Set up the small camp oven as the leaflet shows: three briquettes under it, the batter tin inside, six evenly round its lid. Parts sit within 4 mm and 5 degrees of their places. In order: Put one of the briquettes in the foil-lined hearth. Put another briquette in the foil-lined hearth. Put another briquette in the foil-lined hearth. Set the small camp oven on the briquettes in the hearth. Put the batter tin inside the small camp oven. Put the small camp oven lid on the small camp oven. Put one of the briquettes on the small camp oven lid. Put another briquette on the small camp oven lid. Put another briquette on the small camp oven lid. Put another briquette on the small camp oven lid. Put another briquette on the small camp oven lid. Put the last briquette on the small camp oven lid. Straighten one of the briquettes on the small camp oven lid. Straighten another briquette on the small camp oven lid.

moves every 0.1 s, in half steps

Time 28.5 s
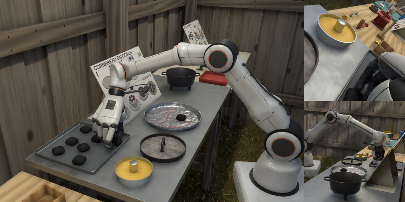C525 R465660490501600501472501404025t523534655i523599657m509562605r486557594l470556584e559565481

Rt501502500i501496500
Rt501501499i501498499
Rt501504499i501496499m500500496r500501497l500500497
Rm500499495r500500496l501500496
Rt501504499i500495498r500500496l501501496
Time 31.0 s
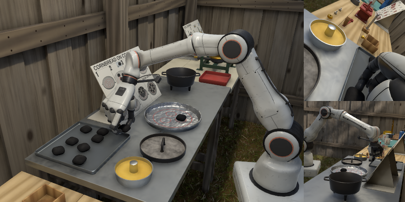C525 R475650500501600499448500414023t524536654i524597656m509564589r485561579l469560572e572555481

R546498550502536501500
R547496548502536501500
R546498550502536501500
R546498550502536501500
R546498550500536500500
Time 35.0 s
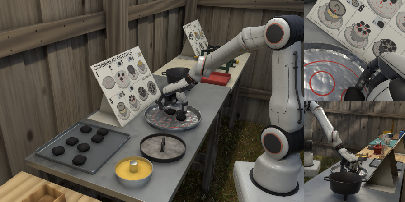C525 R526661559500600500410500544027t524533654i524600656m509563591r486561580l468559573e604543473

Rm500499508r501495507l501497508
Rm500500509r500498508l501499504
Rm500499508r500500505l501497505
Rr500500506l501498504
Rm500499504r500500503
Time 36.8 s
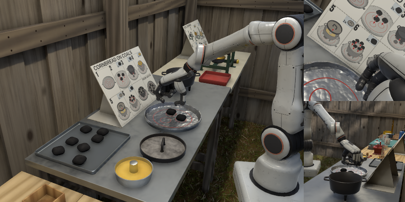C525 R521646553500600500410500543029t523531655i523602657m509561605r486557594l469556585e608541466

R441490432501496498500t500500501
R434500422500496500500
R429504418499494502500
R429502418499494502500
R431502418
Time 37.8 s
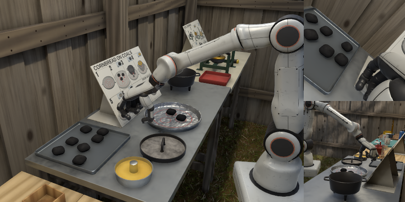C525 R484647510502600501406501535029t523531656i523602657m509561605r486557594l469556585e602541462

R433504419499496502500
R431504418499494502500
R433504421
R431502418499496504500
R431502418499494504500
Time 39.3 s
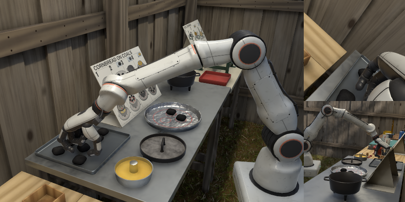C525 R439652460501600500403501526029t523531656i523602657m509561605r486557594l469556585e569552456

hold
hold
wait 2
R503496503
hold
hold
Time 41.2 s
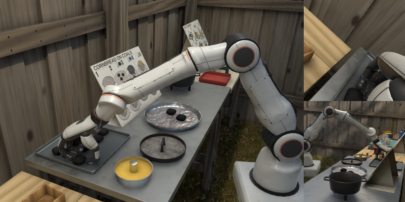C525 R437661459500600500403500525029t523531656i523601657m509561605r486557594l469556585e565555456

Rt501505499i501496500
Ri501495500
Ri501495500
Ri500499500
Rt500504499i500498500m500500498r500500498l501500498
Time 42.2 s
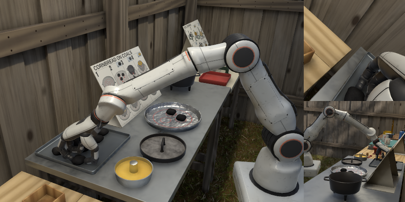C525 R437661459500600500403500525022t524536654i524598655m509561597r486557587l470557579e565555456

Rm500500496r500501496l500501497
R504492501m500500496r500501496l500500497
R504478501m500500496r499501496l500501497
R502464501m500501496r499501496l500501497
R502456501
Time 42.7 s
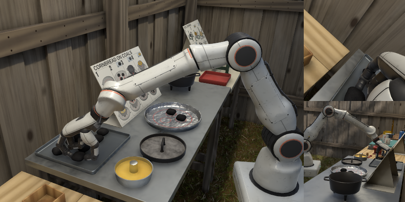C525 R437656459500600500403500525022t524536654i524598656m509562591r486559581l469559574e567554456

R502458501m500502498r500502498l500501498
R502464501
R502478501m500502498r500502499
hold
hold
hold
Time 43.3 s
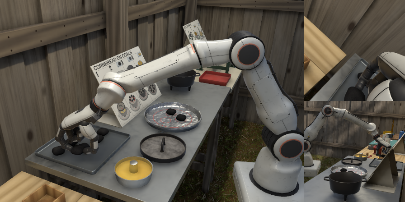C525 R437650459500600500403500525023t524536654i524598656m509564589r486561580l469560572e569553456

R517498517
R534498535499502502500
R553498555497504501500
R563498567498504499500
R573500575
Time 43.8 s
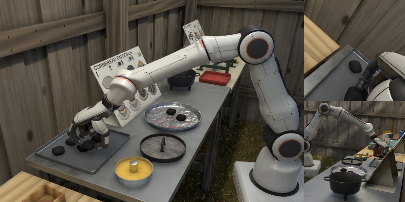C525 R447650470500600499404500527023t524536654i524598656m509564589r486561580l469560572e577548459

R576500578501504498500
R578500581501506498500
R576498580
R576498578501504498500
R576498578501506498500
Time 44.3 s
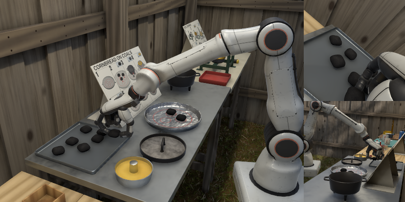C525 R468651491499600499405500531023t524536654i524598656m509564589r486561580l469560572e592543462

R576500578
R578500581501504498500
R578500581501506498500
R576498580
R576500580501504498500
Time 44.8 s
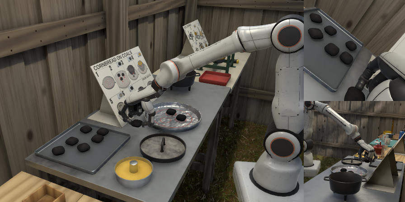C525 R489651512499600499406499535023t524536654i524598656m509564589r486561580l469560572e604541461

R578500581501504498500
R578500579501504498500
R576500580501504498500
R573502577501506496500
R566506570
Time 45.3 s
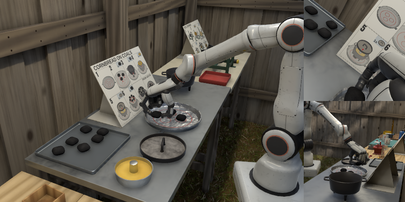C525 R509651533499600499408499539023t524536654i524598656m509564589r486561580l469560572e609541461

R554510557501504498500
R538514541
R520510520
hold
hold
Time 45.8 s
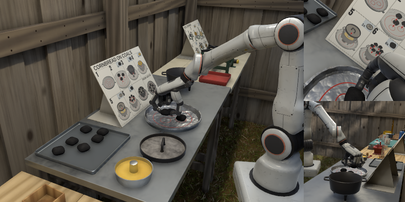C525 R518653542499600499408500540023t524536654i524598656m509564589r486561580l469560572e608541463

hold
R500500500501500498500
R501502498
R503512497
R503524497503500499500
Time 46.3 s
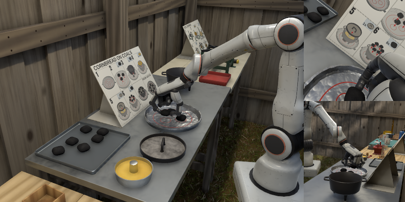C525 R519655542500600499408501540023t524536654i524598656m509564589r486561580l469560572e608541463

R503528499
R501524498
R501516498
R501510498t500503500
Rt500501500i500499500
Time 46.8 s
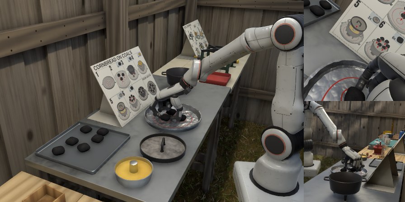C525 R519660542501600500408501540024t524536654i524598656m509564589r486561580l469560572e606541465

Rt500499500i500501500
R500498500
Rt500498500i500502500
hold
hold
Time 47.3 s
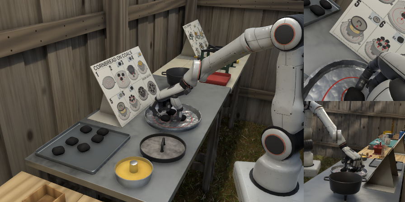C525 R519661542501600500408501540027t523534654i524600656m509564589r486561580l469560572e606541465

Rm500499502r500499501l500499501
Rt500499500m500499508r500499502l501497504
Rm500497510r500497509l501496506
Rm500498511r500500507l501498507
Rm500500508r500499504
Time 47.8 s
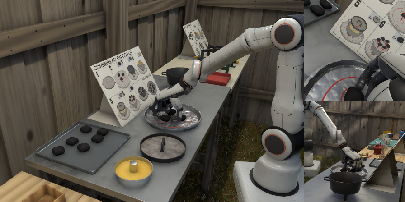C525 R519661542501600500408501540026t523533654i524600656m509561601r486558588l469556579e606541465

Rm500501506r500500503l501500502
R501500498r500500503l500500502
Rr500500503l500500502
R499500497r500500503l500500503
hold
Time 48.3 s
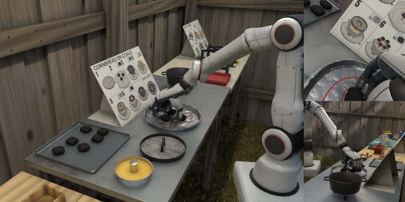C525 R519661542501600500408501540027t523533654i524600656m509562605r486558592l469556583e606541465

Rr500499502l501500502
hold
R503486499
R503464499
R502440505500502500500
R504428514500506500500
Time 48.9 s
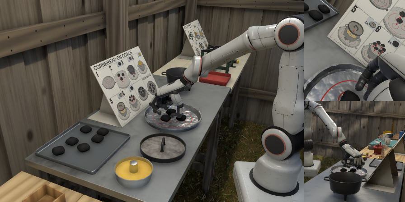C525 R519654542500600500409500541027t523533654i524600656m509562605r486557593l470556584e609541462

R509428535498512499500
R517444565498522499500
R523460591500532500500
R526468600501536498500
R527472603501538498500
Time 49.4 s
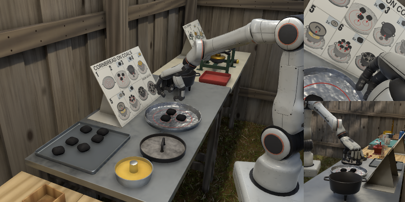C525 R523640560500600499420501560027t523533654i524600656m509562605r486557593l470556584e608541464

R526472607503538499500
R526474607503538499500
R526474607503538499500
R528474607503538499500
R528472606504538499500
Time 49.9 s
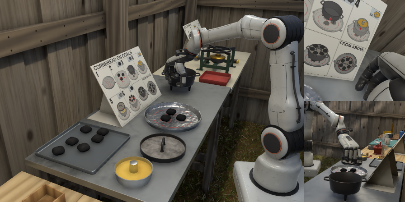C525 R531633589500600498446502584027t523533654i524600656m509562605r486557593l470556584e602544477

R528472606504538499500
R525472604503538499500
R526472607503538497500
R526474605505538498500
R525474602504538499500
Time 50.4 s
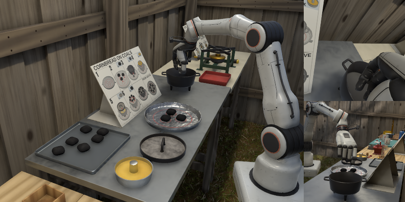C525 R538625618500600499479501598027t523533654i524600656m509562605r486557593l470556584e595551494

R525476598503536499500
R522486586503532497500
R516498567503524497500
R510502544503516499500
R504502518
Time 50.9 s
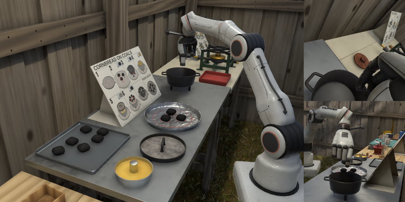C525 R543622638500600498505502600027t523533654i524600656m509562605r486557593l470556584e589565511

hold
R501498498
hold
hold
hold
Rt500493507i499512504m499501507r499500502
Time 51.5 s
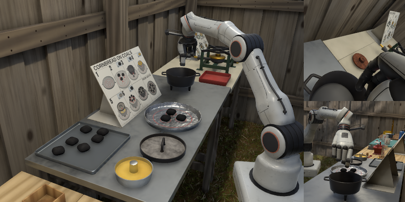C525 R544623639501600499506500600027t523533654i524600656m509562605r486557593l470556584e589565512

Rt500471518i499534506m498517531r498503520l501498509
Rt499444514i503561500m496563553r496535556l498509541
Rt495429491i506567488m498600540r492594559l491558563
Rt498445479i503544487m499596513r498614530l482611533
Rt496471480i504523489l488608493
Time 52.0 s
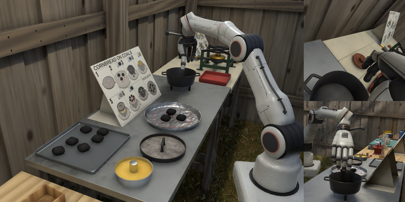C525 R544623639501600500506500600136t520458660i527677652m506657659r479642660l460613651e589565512

Rt501491490m500522493r503535489l496561473
Rt501497496m500512494r501517491l503517484
R500498500t502502501i501498503m500503502r500505500l503502497
R498502512t501505503i500495505m500498504r500500503
R494510523502500501500i500495505
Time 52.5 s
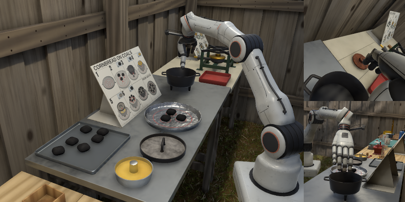C525 R543623640501600500506500600136t521450651i530682650m506680654r482680649l458673623e589566513

R496532518t500506503i500495505m500497503
R498552506t500502501i500499500m500499500
R501556498t500505504i500497502m500498502
R501546498t500501501i501500500m500500501
R501532498t500503503i500499502m500499501
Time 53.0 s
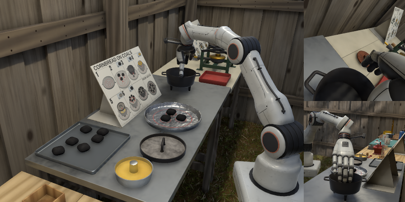C525 R542635643500600500505500600136t521457656i530677654m506677657r482678651l458673623e588568515

R501522498t500499499m500501500l500500501
R501512498
hold
hold
Rt500501503i500498503m500496503r500497503l501498502
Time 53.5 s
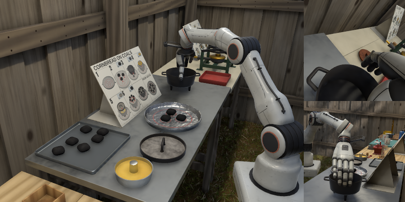C525 R542638643500600500506500600136t521456655i530677656m506678657r482678651l458673624e588568515

Rt500507508i500492508m500491508r500491508l502493507
Rt500513511i500488511m500487511r500488511l502490510
Ri500486511m500487510r500488510l501491509
Rt500505504i500486510m500487509r500488509l501490508
Rt500498499i500496502m500499500r500494504l500494505
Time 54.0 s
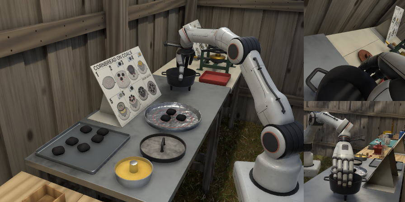C525 R542638643500600501505499600136t522466665i530666668m506663671r482661666l460659638e588568515

Rt500502499i500493501m500498498
R502504494t500511504i499490502m500497498
Rt501515506i499487504m500494501
Ri499486506m500492503l500499501
Rt500517506i499482508m500489505r500495503l500494504
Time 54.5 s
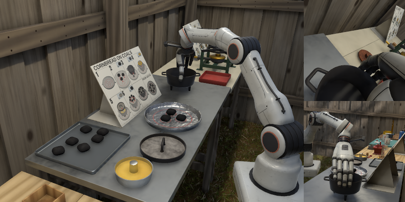C525 R543638643500600501505499600136t522470667i530664667m506662669r482660666l460657639e588568515

Rt500518506r500494504
R500500494497500501500
R500502494i499482507r500496501
Rr500495502
R500500494
R500494494
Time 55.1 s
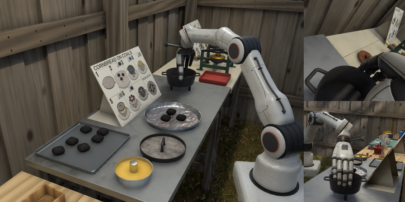C525 R543638643500600502505498600136t522471668i530664668m506662671r482657669l460652643e588568514

R499486496
R499474496t498517505r501494502
R501460496
R501450496
R503446499t498519505
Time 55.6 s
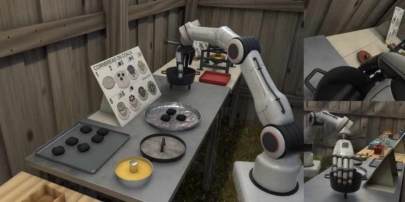C525 R542634643500600500505500600136t524471668i530663669m506661671r482656670l460652643e588568514

R503452499
hold
hold
hold
hold
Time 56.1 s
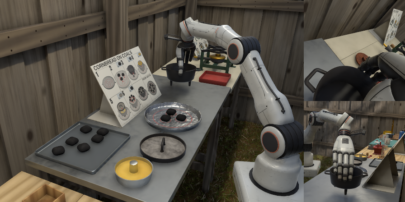C525 R542629643500600500505500600136t524471668i530663669m506661671r482656670l460652643e588568515

hold
R504486495
R504484495
hold
hold
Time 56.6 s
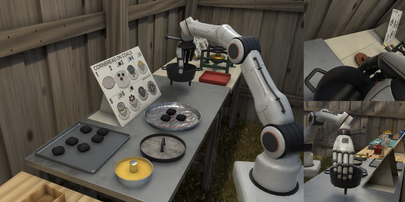C525 R543629643500600500505500600136t524471668i530663669m506661671r482656670l460652643e588568514

hold
hold
R500488481501494498500
R496486463501488498500
R493484442500482500500t496518505
R491482429500476500500t498518505
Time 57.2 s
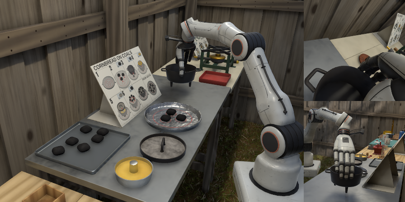C525 R541629636500600500497500600136t524471668i530663669m506661671r482656670l460652643e590562508

R490484416500470500500
R487484406500468500500
R486484402499466502500
R488482402497466501500
R488482402496466499500
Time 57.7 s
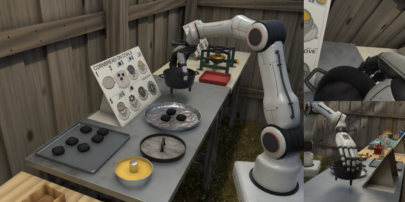C525 R537628612500600501467499594136t525471668i530663669m506661671r482656670l460652643e598548489

R486482402498466499500
R485484399497466501500
R486484402496466501500
R486484402496466501500
R486484402496466501500
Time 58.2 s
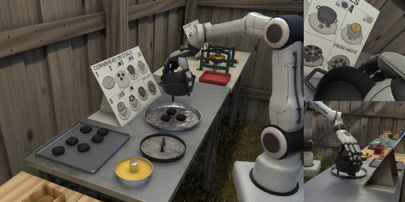C525 R533627585500600502438499579136t525471668i530663669m506661671r482656670l460652643e606542472

R486482402496466501500
R484484401496464499500
R484484401498464499500
R483486403496466501500
R486488412496470501500
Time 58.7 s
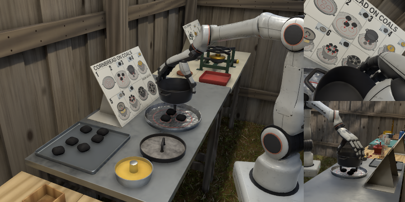C525 R529626562501600502418499557136t525471668i530663669m506661671r482656670l460652643e613540458

R488492426496474501500
R490498444496480501500
R493502459496486501500
R497500478
hold
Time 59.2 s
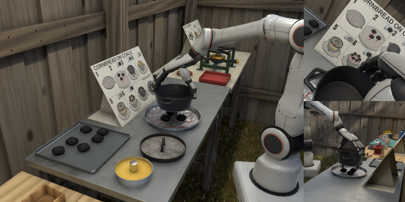C525 R527628546500600501408500540136t525471668i530663669m506661671r482656670l460652643e616540454

hold
hold
hold
hold
R500490500
hold
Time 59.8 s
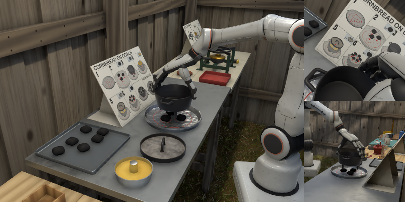C525 R526628546500600500408500540136t525471668i530663669m506661671r482656670l460652643e615540454

R501490498
hold
hold
R502502501501498503500
R502516501501498504500
R502522501
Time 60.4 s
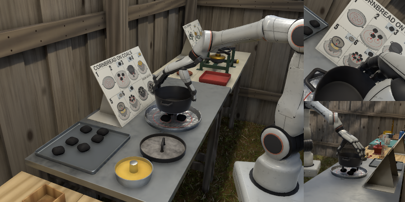C525 R526631546499600500408499539136t525471668i530663669m506661671r482656670l460652643e615540455

R503514499
R503508499500500500500
R503506499t496518505
R502502501
R503498499
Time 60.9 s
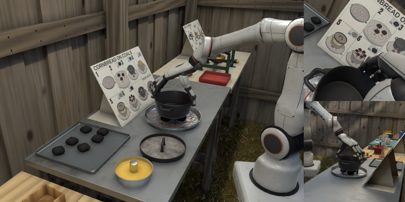C525 R526636546498600499408499539136t525471668i530663669m506661671r482656670l460652643e614540456

R501496498
hold
hold
R501504498t502510504i500491503m500495501r500498501
Rt501500500i500500501m500500501r500500501
Rt497499499i500501499m500501499r500501499l500501499
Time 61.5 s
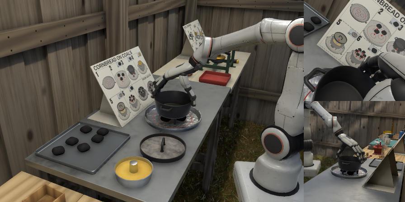C525 R526636546498600500408498539136t526469667i530665668m506662672r482657670l460652643e614540456

R501504498t500499499i500501499m500502499r500501499l500502499
Rt500499499i500501498m500502498r500502498l500503498
Rt503497498i500502498m500503497r500503498l500503498
Rt497492495i500507493m500508492r501507494l501510492
Rt497488489i500510490m500508491r501512490l499516486
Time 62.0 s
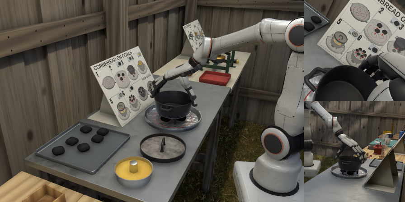C525 R526637546498600500408499539136t525462663i530670663m506668665r482663665l460660636e614540456

Rt495492493i500507493m500509492l499514487
Rt499496496m500505496r500507493
Rt505498498r500506494
Rt501501501r500505496
R501488498i499499500
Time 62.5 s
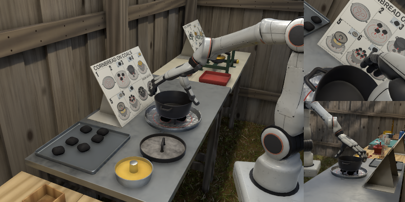C525 R526637546498600499408499539136t522457658i530675658m505675659r482675654l459671626e614540456

R501470498
R500450500
R502438501
R499436496
R495446485501500498500
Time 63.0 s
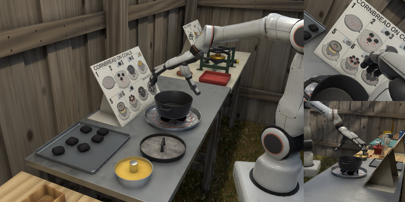C525 R526623546498600500408499539136t522457659i529674658m505675659r482676654l459671626e616540453

R493466483501500496500
R497484490
hold
hold
hold
hold
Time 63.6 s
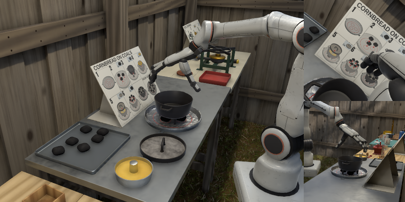C525 R526620544500600500408500539136t522457659i530674658m505675659r482675654l459671626e617540452

Rt500501501i501499502
Rt500506505i502492508m501496503r500487505l500498503
Rt502514510i503486513m502488510r499444508l501474519
Rt500521513i503482514m503483514r501395475l507416518
Rt499521511i502483511m502481514r503402446l511391478
Rt499514507m501486509r500444436l509419440
